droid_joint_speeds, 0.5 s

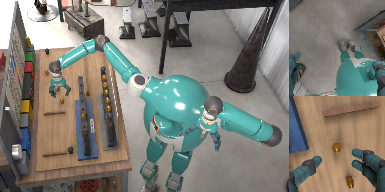R joints 95 136 -116 89 -71 69 -156, 131 -715 940, -1 -1 -100, 52 -86 0, 54, tips 0 -36 145, 12 35 147, -12 35 146. L joints 132 80 -65 112 -42 113 -15, 276 208 1275, 0 0 -100, 0 -100 0, 126, tips 0 75 145, 12 -74 147, -12 -74 147. Torso joints 473. Base. Camera 1161 296 2446, -62 -27 -73, -45 89 6

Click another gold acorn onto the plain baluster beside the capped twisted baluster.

[0.10, -0.08, -0.27, -0.02, 0.00, -0.19, 0.01, 0.77, 0.000, 0.027, 0.000, 0.000, -0.026, 0.000, 0.000, -0.026, 0.000, -0.01, 0.00, -0.01, 0.00, -0.01, -0.01, -0.01, 0.00, 0.000, 0.000, 0.000, 0.000, 0.000, 0.000, 0.000, 0.000, 0.000, 0.002, 0.000, 0.000, 0.000]
